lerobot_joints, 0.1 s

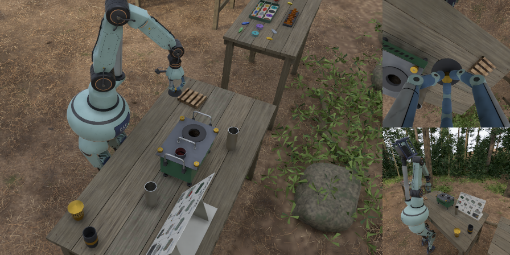R joints -38 4 128 -6 42 -48, 272 215 293, 0 0 -100, 0 100 0, 15, tips 0 -13 146, 13 9 146, -15 11 146. Torso joints 288. Base. Camera 952 -1168 1575, -27 65 -71, 90 42 5
{"j1.pos": -38.1, "j2.pos": 4.5, "j3.pos": 127.9, "j4.pos": -6.3, "j5.pos": 42.3, "j6.pos": -47.5, "grip.pos": 10, "thumb_x.pos": 0.0, "thumb_y.pos": -12.5, "thumb_z.pos": 145.8, "index_x.pos": 12.9, "index_y.pos": 8.6, "index_z.pos": 145.9, "middle_x.pos": -14.7, "middle_y.pos": 10.5, "middle_z.pos": 145.9, "t1.pos": 288.1, "forward.pos": 0.0, "left.pos": 0.0, "turn_left.pos": 0.0}

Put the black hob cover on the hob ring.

{"j1.pos": -37.9, "j2.pos": 4.2, "j3.pos": 127.4, "j4.pos": -6.3, "j5.pos": 42.9, "j6.pos": -47.8, "grip.pos": 0, "thumb_x.pos": 0.0, "thumb_y.pos": 0.0, "thumb_z.pos": 139.5, "index_x.pos": -3.2, "index_y.pos": 1.2, "index_z.pos": 136.9, "middle_x.pos": 3.0, "middle_y.pos": 0.8, "middle_z.pos": 135.9, "t1.pos": 287.2, "forward.pos": -0.5, "left.pos": 0.0, "turn_left.pos": 0.0}
